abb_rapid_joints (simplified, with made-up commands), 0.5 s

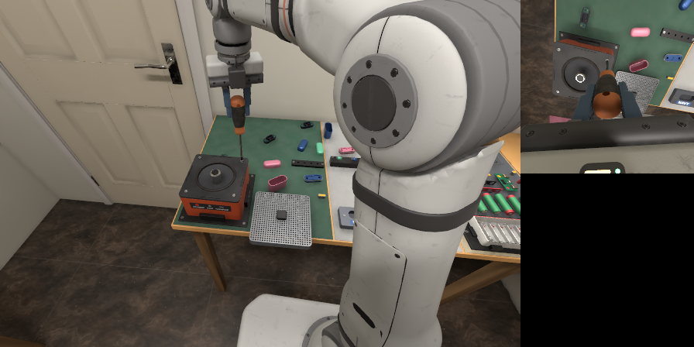R joints -34 13 84 0 83 -165, 472 280 268, 0 0 -100, 33 -94 0, 31. Torso joints 352. Base. Head 8 48. Camera 2 161 579, 66 9 -74, 14 -99 0
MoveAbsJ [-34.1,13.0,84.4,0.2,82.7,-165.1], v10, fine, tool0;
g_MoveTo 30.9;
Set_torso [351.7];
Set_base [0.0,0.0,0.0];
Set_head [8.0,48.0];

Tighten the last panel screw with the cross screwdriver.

MoveAbsJ [-34.4,13.2,84.8,0.1,81.9,-110.6], v10, fine, tool0;
g_MoveTo 21.6;
